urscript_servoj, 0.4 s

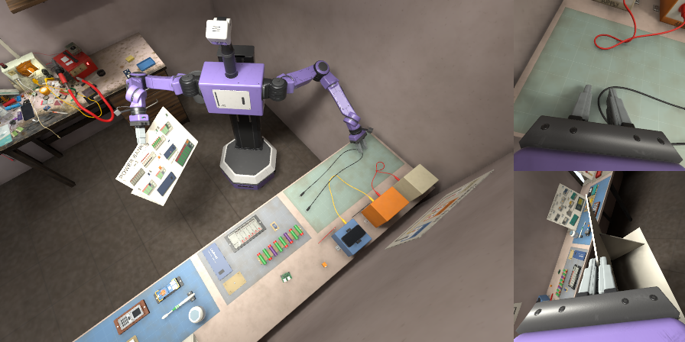R joints 99 96 116 127 62 82 43, 485 -370 390, 81 9 -58, -27 -82 -50, 7. L joints 96 134 65 97 57 35 16, 224 777 29, 45 49 -75, 74 -68 0, 30. Torso joints 716. Base. Camera 1049 288 1363, -42 -9 -90, -11 99 -5
servoj([1.7334, 1.6707, 2.0206, 2.2124, 1.0859, 1.4374, 0.7445]) # right
rq_move(236) # right
servoj([1.6684, 2.3425, 1.1383, 1.7008, 0.9960, 0.6067, 0.2718]) # left
rq_move(174) # left
set_torso([0.716])
set_base([0.000, 0.000, 0.0000])

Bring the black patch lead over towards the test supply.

servoj([1.7347, 1.6730, 2.0212, 2.2134, 1.0893, 1.4349, 0.7466]) # right
rq_move(254) # right
servoj([1.6467, 2.3512, 1.1773, 1.7186, 1.0121, 0.6314, 0.2545]) # left
set_base([0.000, 0.000, 0.0002])
